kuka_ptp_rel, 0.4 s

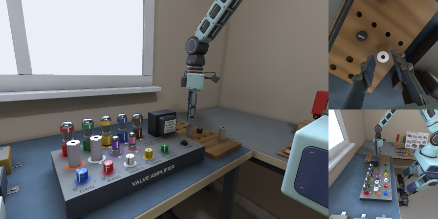R joints 31 43 22 102 -23 40 -48, 513 -122 98, 0 1 -100, -78 62 1, 39. Torso joints 389. Base. Camera 51 382 297, 76 -60 -24, -61 -79 5

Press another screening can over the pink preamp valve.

PTP_REL {A1 -0.86, A2 2.89, A3 -1.36, A4 -0.06, A5 -1.13, A6 -3.06, A7 0.73}
